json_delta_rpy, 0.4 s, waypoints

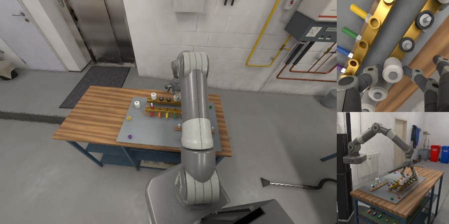R 693 -223 122, 3 -1 -100, 100 3 3, 39, tips 0 -33 175, 30 95 176, 0 30 178, -30 94 177. Base. Head -22 51. Camera 10 127 861, 59 -24 -77, -38 -92 0

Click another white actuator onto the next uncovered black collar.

{"arm": {"position": {"x": -0.3, "y": 0.3, "z": -1.1}, "rotation": {"roll": 0.0, "pitch": 0.1, "yaw": 0.0}, "grip": 0.37, "thumb": {"thumb_x": 0.0, "thumb_y": -8.6, "thumb_z": 0.0}, "index": {"index_x": 0.0, "index_y": 16.5, "index_z": -9.5}, "middle": {"middle_x": 0.0, "middle_y": 8.9, "middle_z": 0.1}, "ring": {"ring_x": 0.0, "ring_y": 16.0, "ring_z": -8.5}}, "base": {"forward": 0.2, "left": 0.0, "turn_left": 0.0}}
